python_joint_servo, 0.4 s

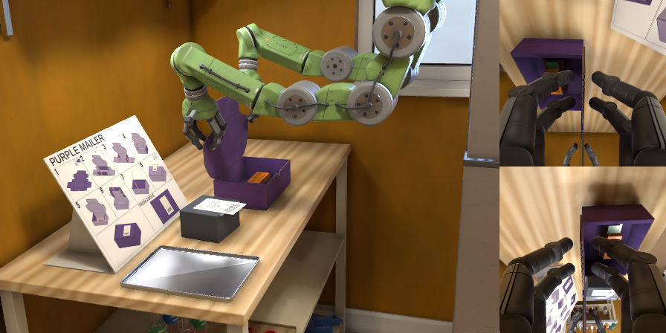R joints 7 22 61 27 144 145 -57, 610 -174 197, -1 34 -94, -100 0 1, 22, tips 18 -19 146, 18 19 147, -18 19 147, -18 -19 147. L joints 0 20 53 42 140 150 -52, 605 109 195, 0 -34 -94, 100 1 -1, 19, tips 18 18 146, 18 -18 146, -18 -17 145, -18 16 146. Torso joints 721. Base. Camera -104 1612 656, 35 -89 -31, -93 -35 -4
right.servo_j([0.119, 0.377, 1.069, 0.469, 2.510, 2.528, -0.997])
right.gripper.move(0.022)
right.move_thumb(0.018, -0.019, 0.146)
right.move_index(0.018, 0.019, 0.147)
right.move_middle(-0.018, 0.019, 0.147)
right.move_ring(-0.018, -0.019, 0.147)
left.servo_j([-0.007, 0.358, 0.926, 0.726, 2.445, 2.612, -0.899])
left.gripper.move(0.019)
left.move_thumb(0.018, 0.018, 0.146)
left.move_index(0.018, -0.018, 0.146)
left.move_middle(-0.018, -0.017, 0.145)
left.move_ring(-0.018, 0.016, 0.146)
torso.move(0.721)
base.move(0.000, 0.000, 0.000)

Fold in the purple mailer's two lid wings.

right.gripper.move(0.015)
right.move_thumb(0.018, -0.014, 0.146)
right.move_index(0.018, 0.014, 0.147)
right.move_middle(-0.018, 0.014, 0.147)
right.move_ring(-0.018, -0.014, 0.147)
left.servo_j([-0.006, 0.356, 0.932, 0.724, 2.441, 2.617, -0.903])
left.gripper.move(0.017)
left.move_thumb(0.018, 0.015, 0.146)
left.move_index(0.018, -0.015, 0.146)
left.move_middle(-0.018, -0.015, 0.146)
left.move_ring(-0.018, 0.015, 0.146)
